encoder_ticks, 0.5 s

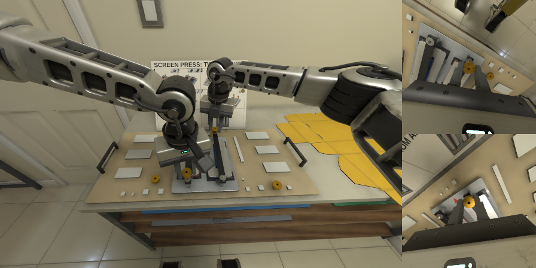R joints 94 17 -95 71 -85 88 -106, 525 -70 904, 0 0 -100, -34 -94 0, 25. L joints 116 19 -110 118 -73 69 108, 327 30 920, 0 -1 -100, -29 96 -1, 26. Torso joints 350. Base. Camera 124 -3 1231, 75 -2 -66, -3 -100 0
3116,2242,972,2859,1076,3050,843,25,3364,2270,794,3388,1220,2838,3277,26,350,0,0,2048

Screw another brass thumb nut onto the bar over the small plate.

3116,2241,972,2859,1076,3049,843,21,3358,2266,789,3390,1210,2831,3281,21,351,0,0,2048
